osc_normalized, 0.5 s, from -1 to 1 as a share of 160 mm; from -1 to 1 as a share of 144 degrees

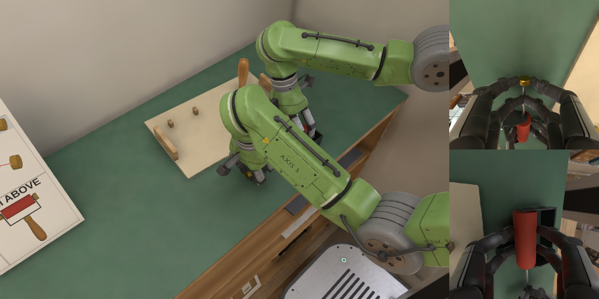R 408 40 25, -37 -1 -93, -93 3 37, 31, tips 19 -21 145, 18 26 147, -18 26 147, -18 -21 145. L 405 184 27, 3 -22 -97, 100 -1 3, 14, tips 18 15 146, 18 -14 146, -18 -5 145, -18 6 145. Base. Camera 118 552 712, 44 -41 -80, -67 -74 1

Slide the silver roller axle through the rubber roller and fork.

[0.000, 0.000, 0.000, 0.000, 0.000, 0.000, 0.75, -0.007, 0.001, 0.000, 0.006, -0.001, -0.001, 0.006, -0.002, 0.000, 0.006, -0.002, -0.005, -0.001, -0.153, 0.001, 0.000, 0.000, 0.000, 1.00, 0.000, 0.000, 0.000, 0.000, 0.000, 0.000, 0.000, 0.000, 0.000, 0.000, 0.000, 0.000, 0.000, 0.000, 0.000]
